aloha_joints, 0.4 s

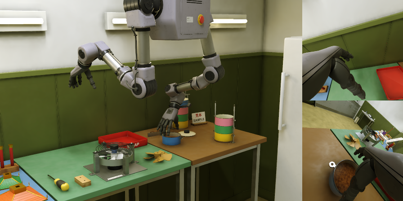R joints -16 12 88 49 -81 -109, 216 -252 67, 0 0 -100, -17 99 0, 96, tips 15 -27 116, 28 121 115, 5 121 115, -18 121 112, -43 115 93. L joints -5 -4 132 12 -87 10, 423 195 381, 4 -34 -94, -100 -3 -3, 96, tips 15 12 123, 26 -105 124, 5 -106 125, -16 -106 122, -40 -102 103. Torso joints 783. Base. Camera -961 1373 664, 62 -76 -20, -78 -63 -1
[-0.093, -0.069, 2.305, 0.210, -1.511, 0.172, 1.00, 0.015, 0.012, 0.123, 0.026, -0.105, 0.124, 0.005, -0.106, 0.125, -0.016, -0.106, 0.122, -0.040, -0.102, 0.103, -0.280, 0.208, 1.531, 0.854, -1.418, -1.902, 1.00, 0.015, -0.027, 0.116, 0.028, 0.121, 0.115, 0.005, 0.121, 0.115, -0.018, 0.121, 0.112, -0.043, 0.115, 0.093, 0.783, 0.000, 0.000, 0.000]

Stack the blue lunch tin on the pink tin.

[-0.093, -0.068, 2.305, 0.210, -1.511, 0.173, 1.00, 0.015, 0.012, 0.123, 0.026, -0.105, 0.124, 0.005, -0.106, 0.125, -0.016, -0.106, 0.122, -0.040, -0.102, 0.103, -0.260, 0.200, 1.473, 0.851, -1.396, -1.933, 1.00, 0.015, -0.028, 0.116, 0.028, 0.121, 0.114, 0.005, 0.121, 0.115, -0.018, 0.121, 0.112, -0.043, 0.116, 0.092, 0.783, 0.000, 0.000, 0.000]
